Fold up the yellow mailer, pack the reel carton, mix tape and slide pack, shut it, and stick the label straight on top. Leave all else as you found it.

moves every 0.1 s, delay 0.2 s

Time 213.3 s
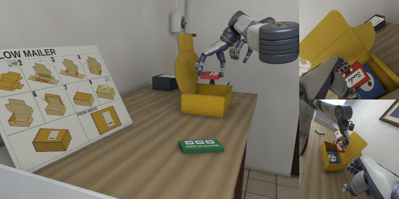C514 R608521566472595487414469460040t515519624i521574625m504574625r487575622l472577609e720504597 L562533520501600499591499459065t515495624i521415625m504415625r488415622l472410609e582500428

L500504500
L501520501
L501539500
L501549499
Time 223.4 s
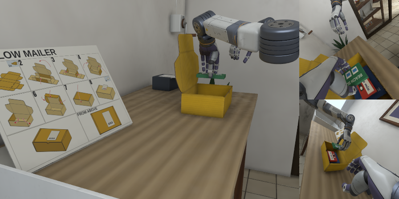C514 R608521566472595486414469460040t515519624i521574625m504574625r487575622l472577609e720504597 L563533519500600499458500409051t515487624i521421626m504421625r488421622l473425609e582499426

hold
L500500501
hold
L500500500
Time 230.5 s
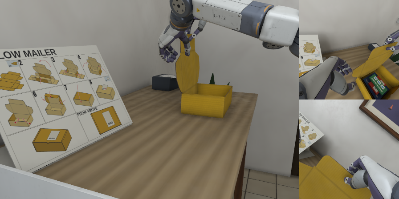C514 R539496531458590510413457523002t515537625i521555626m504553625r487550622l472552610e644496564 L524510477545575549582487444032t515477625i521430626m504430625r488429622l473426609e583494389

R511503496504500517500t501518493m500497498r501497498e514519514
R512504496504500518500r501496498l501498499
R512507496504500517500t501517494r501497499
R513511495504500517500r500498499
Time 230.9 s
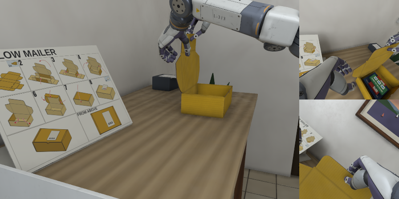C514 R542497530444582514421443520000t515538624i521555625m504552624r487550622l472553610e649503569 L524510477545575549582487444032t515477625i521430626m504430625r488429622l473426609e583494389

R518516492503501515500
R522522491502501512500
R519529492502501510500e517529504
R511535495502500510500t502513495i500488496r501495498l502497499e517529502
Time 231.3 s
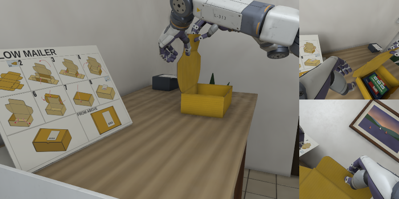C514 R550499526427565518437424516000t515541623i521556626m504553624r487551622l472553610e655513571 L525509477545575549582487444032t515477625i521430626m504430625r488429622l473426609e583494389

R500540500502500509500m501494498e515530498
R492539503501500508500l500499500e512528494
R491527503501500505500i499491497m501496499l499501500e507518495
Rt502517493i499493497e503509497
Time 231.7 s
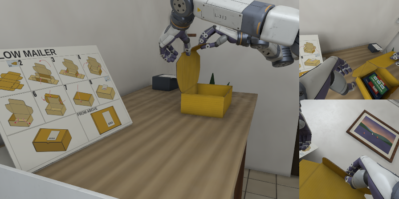C514 R552509525418554521448416513000t515538624i522553625m504554625r487551622l473551609e661523571 L524510477545575549582487444032t515477625i521430626m504430625r488429622l473426609e583494389

R497512500
hold
hold
hold
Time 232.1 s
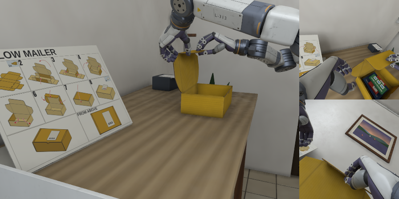C514 R551510526416550522451414511001t516538624i522554625m504555625r487552622l473552609e661525571 L525509477545575549582487444032t515477625i521430626m504430625r488429622l473426609e583494389

hold
L498500501
hold
hold
hold
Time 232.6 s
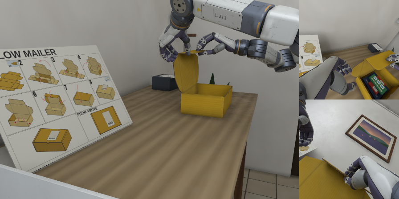C514 R551510526416550522451414511002t516538624i522554625m504555625r487552623l473552609e661525571 L525509477545575549582487444032t515477625i521430626m504430625r488429622l473426609e583494389

R502510498497500494500t501513496i499494498m500495498r501495498
R508510495496500491500t500504499i500498500m500498500r500498499
R511509493496500490500t500499500i500501500m500501500r500501500l500501500
R511509493496500490500t500498499i500502499m500502499r500502500l500504500
R509510494496500490500t500498499i500504499m500503499r500504500l500506500
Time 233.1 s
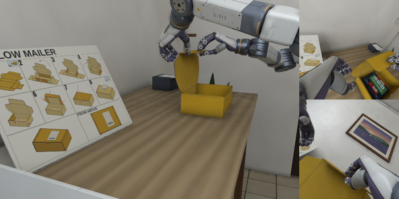C514 R554511524420556521446417513008t515534625i522556626m504558626r486555623l473552609e661524571 L524509477545575549582487444032t515477625i521430626m504430625r488429622l473426609e583494389

R506512496497499490500t500489499i500514500m501509499r500519499l499517501e499495502
R504514497497499491500t500487499i500516499m500511499r502516497l499514501e500496502
R503514498497500492500t500491500i499512499m500511499l500509500e500497502
R503515498497500492500t500498500i499502500r501501499l501506500
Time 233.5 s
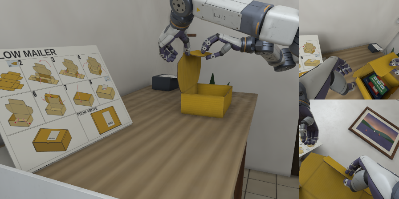C514 R558515522426565519437424516030t515524624i522569626m504570625r486571622l472567610e661523572 L524509477545575549582487444032t515477625i521430626m504430625r488429622l473426609e583494389

R502515499498500492500t500502500
R501515499498500493500t500502500i500497500m500496499r500498501l500503500
R504514498498500493500i500497500m501494500
R519508492498500493500i500498500m501492500
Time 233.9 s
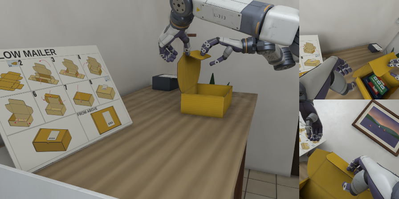C514 R559519522431570517432429518038t515523624i521573626m504579625r488572621l473572610e661523572 L524509477545575549582487444032t515477625i521430626m504430625r488429622l473426609e583494389

R535500489498500493500m500492500
R536494499495500492500m500493500e509496510
R527489514492501491500m500497500e512489516
R519485529489502489500m500500501 L500500500
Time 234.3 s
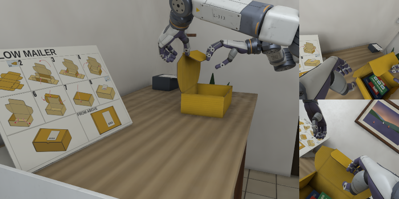C514 R568521518437576515426435520032t515523624i521570626m504571625r488571622l473573609e664524573 L524510477545574549582487444032t515477625i521430626m504430625r488429622l473426609e583494389

R518483535487502487500m500502500
R519482538486502486500
R519481539486502486500
R519482539486502486500e522479522
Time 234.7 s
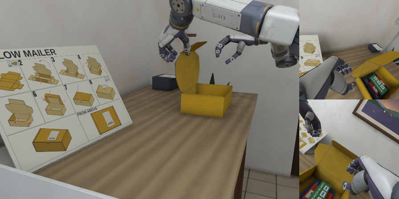C514 R577515529449586503418451530032t515523624i521570626m504570625r488571622l473573609e671518581 L524509477545575549582487444032t515477625i521430626m504430625r488429622l473426609e583494389

R516483539486501487500
R506489538485497490500 L500501502501500502500
R494496537484494494500 L500501504502500503500
R487501537484492496500 L500503505502500504500e501500496
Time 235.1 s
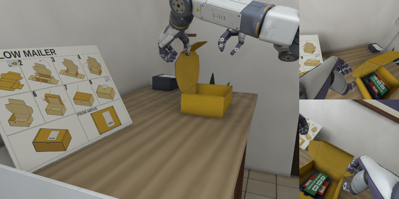C514 R585508545466593484411475539032t515523624i521570626m504571625r488571622l473573609e680511589 L524509477545575549582488444032t515477625i521430626m504430625r488429622l473426609e583494389

R486501537484492498500 L500503505502500504500
R486501536483492498500 L500502505502500505500
R486502536484493498500 L500502505502500504500
R483503536484492498500 L500502505502500504500
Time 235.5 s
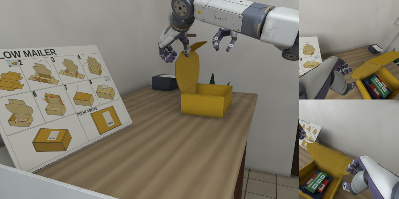C514 R581508557472589463407485534032t515523624i521570626m504571625r488571622l473573609e685512591 L524510479541576551582494444032t515477625i521430626m504430625r488429622l473426609e584495387

R480504534485493498500 L500503505502500504500
R469507525488495498500 L500503504502500504500
R462509514493497498500 L500502504502500504500
R470508504497498499500
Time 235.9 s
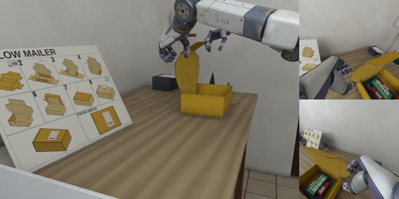C514 R574509570479579442404494527032t515523624i521570626m504571625r488571622l473573609e679512588 L524511481537576553583500444032t515477625i521430626m504429625r488429622l473426609e584497386

hold
hold
hold
hold
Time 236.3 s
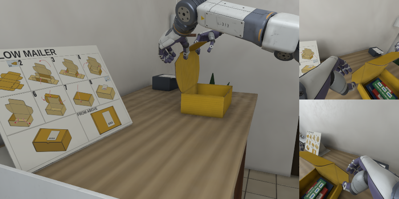C514 R565512572482577438403497524032t515523624i521570626m504571625r488571622l473573609e671511585 L524512482535577554582503444032t515477625i521430626m504430625r488429622l473426609e585497386

hold
R499500500
R500499499
hold
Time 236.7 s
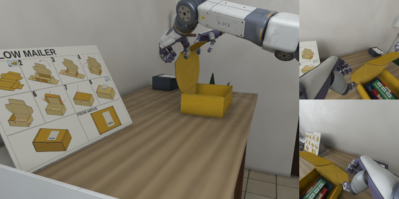C514 R565512572482577439403497525032t515523624i521570626m504571625r488571622l473573609e671511585 L524512482535577554583503444032t515477625i521430626m504430625r488429622l473426609e585497386

R500499499 L500500499
L500500499
hold
hold
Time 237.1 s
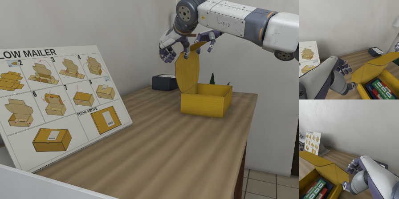C514 R565511572482577439403497525032t515523624i521570626m504571625r488571622l473573609e671511585 L524512481534577554583503444032t515477625i521430626m504430625r488429622l473426609e585497386

R492505501498500495500t500504500i500495500m500496500r500495500l500495500 L496504507497499495500t500494500i500506500m500504500r500505500l500505500
R485511501496500491500 L492509513496498491500
R482515495496500491500t500504500i500494500m500496500r500495500l500495500 L493514519496497491500t500494500i500506500m500504501r500506500l500505500
R486518490497500494500t500504500i500494500m500496500r500495500l500495500 L498518518497498494500t500495500i500507500m500504501r500506500l500505500
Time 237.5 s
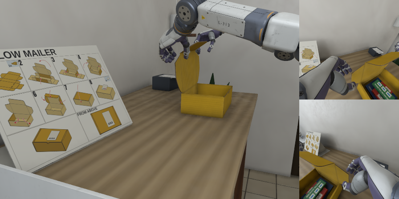C514 R563513572486576436403503524026t515526624i521566626m504568625r488568622l473569609e667509583 L523513484538576553583497444024t515473625i521434626m504432625r488433622l473430609e583496390

R491517484i500494500m500496500r500495500l500495500 L505517518t499496500i500506500m500505500r500506500l500505500
R495516483t500504500i500494499m500496500r500495500l500494500 L509516516t499495500i500507500m500506500r500506500l500505500
R497511487t500504500i500494499m500496500r500495500l500494500 L507511512t500495500i500501500m500506500r500506500l500505500
Rt500504500i500495500m500496500r500495500l500494500 Lt500495500m500506500r500506500l500505500
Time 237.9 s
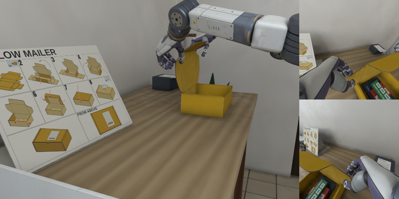C514 R558519567490575434403509524016t515530624i521559625m504563625r488562622l473563609e663510579 L524519490541575551584491446012t515467625i521441626m504438626r488440622l473436609e582498396

Rt500504500m500496500r500495500l500494500 Lt500495499i500499499m500506499r500506500l500505500
R501500500500501500500t500504500i500496500m500496500r500494500l500494500 L501500500500498500500t500495499m500506499r500506500l500505500
R504500497501508500500t499504500i501500500m500496500r500494500 L505500499499492501500t500495500m500506500l500505500
R508500494502515500500t499504500i500501500m500496500 L509500498499486501500t500499500m499500500r500501499l500504500
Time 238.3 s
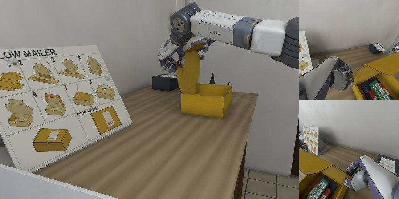C514 R558521565490575434403508524007t516534624i521555626m504559625r488556622l472556610e663511579 L524521492541575551584491446004t515462624i521441625m504445625r488446622l473442609e582499396

R511499492502519500500t500504500m500496500 L513499498499482502500t501495498i500503499m500500499r500501499
R511498491501520500500t500505500m500496500 L514500499499481502500t502488495i499506498m500502498e506491477
R509499491501520500500t501503499i500497499m499500500r500498499l500498500e517504509 L514499500499480502500t502484493i499508497m501504497r500503499
R509500490501520501500t501509497i500494498m500499499r500497499e515502508 L513499500500480501500t502486494m500505498
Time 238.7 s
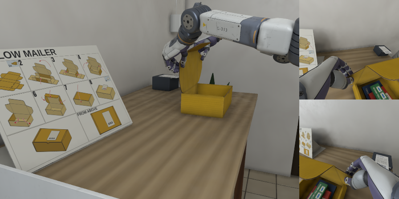C514 R561521563475576440412508546001t514538625i521555626m504554625r487552622l473553609e671515583 L528521491527577558594492466000t515460624i521444624m504446625r487447622l473446609e584497387

R509500490502520501500t502515494i499491497m500497498r501496498e509503504 L513499501500481501500r501504498l500501500
R509499489502520500500t503516494e504504501 L514499501500481501500r501505498
R508499488501520500500t503516494i499492497m500495498r501495498 L514499502499481501500t502487495r501504498
R507499487501520500500r501495498 L514500503499480501500i500506498m501505498r500503499
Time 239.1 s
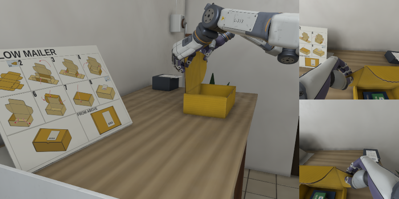C514 R564520561460578451428505569000t514540624i520553625m504554625r487553622l473551610e676516585 L532520491509578562600494492000t515459623i520445624m504446625r488448622l473447609e585494383

R506500486501520501500i500491497 L513500505500480501500
R505500486501520501500 L513501507500480501500
R503501484501520501500 L512501508500480501500
R503501484501520501500 L513502508500481502500
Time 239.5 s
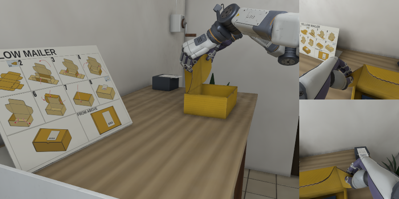C514 R566520558449578464446503584000t514540624i521554626m504553625r488551622l473551609e674518583 L536520491493578562599496516000t515459623i521444624m504447625r487449621l473447609e584495386

R503503483501519503500i499489495r500499499 L514504507502482504500e495504520
R505505483502517505500 L516507505504484506500e496505518
R508509482503515509500 L518510503506486509500
R510512481504513513500i499488495m501497498r500501501e499518490 L519513503507487512500
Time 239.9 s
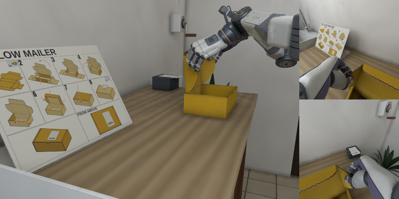C514 R568520553437575483473500596000t515541624i521555626m504552625r488550621l473551609e668521578 L541520493471575560591501542000t516459623i521444624m504447625r487450621l473447609e582496393

R510515482504512515500 L519515503508488513500
R510517482504511515500i500488496m500498499r500499500 L519517503508489513500
R510519483505511515500 L518518502508490513500t499488495i500509497m500503499
R510521483505510514500 L518519502508490513500e504530517
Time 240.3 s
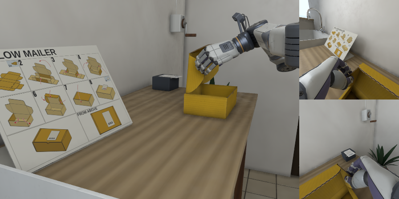C514 R572522548423563497490491599000t516541624i520556626m505552624r488551621l473551609e668528574 L547523493452563561582509556000t517459623i521443625m504447624r488450621l473447609e583503398

R512528484505507515500t499514494 L519526499508493514500e510542511
R516535485506504515500 L521534496507496514500e517551503
R517543489506503515500e530538485 L519541493507497514500e523554496
R515543492505503514500t497513495e534542480 L516539493508497513500t497487495i499509497m500502499e525550496
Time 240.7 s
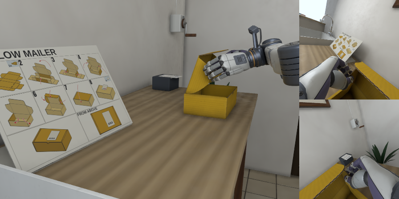C514 R578528542411544512505484599000t517542624i522557626m504553624r488549621l473551609e672537570 L555529492434545560573517567000t517459623i521443625m504448625r488451621l473447609e586517401

R509534495503501509500e526532483 L510529496505498509500e519534497
Ri498486495
R498507500
L499502502i500510497l497501500
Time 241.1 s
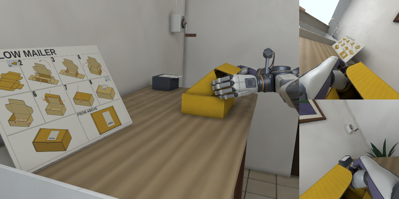C514 R583540540405527517512479597000t517541624i522557626m504553625r488549621l473551609e681548565 L560541489426529561567521571000t515459623i521443625m504448625r488451621l474447609e593531399

Rt496513495i499485494
hold
Rt497510496i499488495 Lt500489496i499507497m500501499l497500500
R501506500t499504499i500496499m500499500 L501501501t500496499i500503499m500501500l499500500
R504505499t500499500i500501500m500501500r500501500l500501500e506507496 L504500499t500501500i500499500m500499500r500499500l500499500e505507497
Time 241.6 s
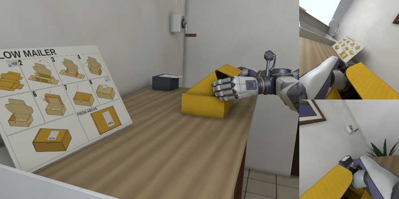C514 R583540540405527517512479597000t517541624i521557626m504553625r488549621l473551609e682548565 L560541489426528561567521571000t515460624i521443625m504448624r488451621l474447609e593531399

R509504497t500497500i500503500m500503500r500503500l500503500e511512491 L509500496t500503500i500497500m500497500r500497500l500498500e509512495
R514502494t499495500i499504500m500505500r500506500l500505500e515516488 L514499493t500505500i500495500m500495500r500494500l500498500e513516493
R520499491t499484500i499513500m500513500r500518501l500520500e517516487 L519499490t500516500i500485500m500486500r500483501l498485500e515517491
R523499490t499474500i500524498m500524500r500529501l500528500e516513490 L521499488t500526501i500471499m500473500r500472501l498476501e517519490
